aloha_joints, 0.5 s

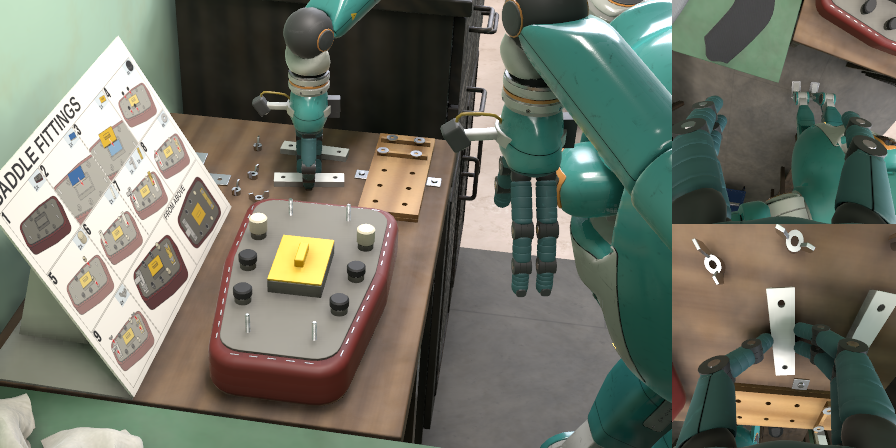R joints 102 81 -96 103 -83 69 -45, 481 -326 16, 0 -1 -100, -5 -100 1, 22, tips 0 -20 145, 12 18 146, -12 18 146. L joints 120 93 -59 129 -50 105 -20, 301 250 291, 0 0 -100, 0 -100 0, 126, tips 0 75 145, 12 -74 147, -12 -74 147. Torso joints 442. Base. Camera 543 1144 912, -6 -83 -56, -100 6 1
[2.096, 1.630, -1.023, 2.244, -0.876, 1.835, -0.342, 1.00, 0.000, 0.075, 0.145, 0.012, -0.074, 0.147, -0.012, -0.074, 0.147, 1.776, 1.407, -1.681, 1.805, -1.451, 1.197, -0.777, 0.17, 0.000, -0.020, 0.145, 0.012, 0.018, 0.146, -0.012, 0.018, 0.146, 0.442, 0.000, 0.000, 0.000]

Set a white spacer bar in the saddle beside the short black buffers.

[2.095, 1.631, -1.023, 2.244, -0.876, 1.835, -0.343, 1.00, 0.000, 0.075, 0.145, 0.012, -0.074, 0.147, -0.012, -0.074, 0.147, 1.812, 1.400, -1.656, 1.820, -1.425, 1.240, -0.740, 0.05, 0.000, -0.009, 0.141, 0.012, 0.009, 0.143, -0.012, 0.009, 0.143, 0.442, 0.000, 0.000, 0.000]
